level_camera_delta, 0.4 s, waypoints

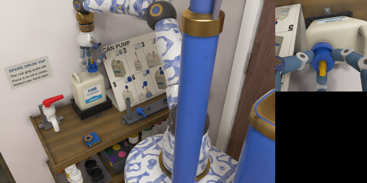R -210 552 965, 1 100 -3, -100 1 9, 29, tips 0 -20 146, 22 13 147, -19 12 146. Base. Camera 781, -2 59 81, 100 3 0

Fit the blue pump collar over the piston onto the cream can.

R502501499499501499508t500496500i503502500m496501501
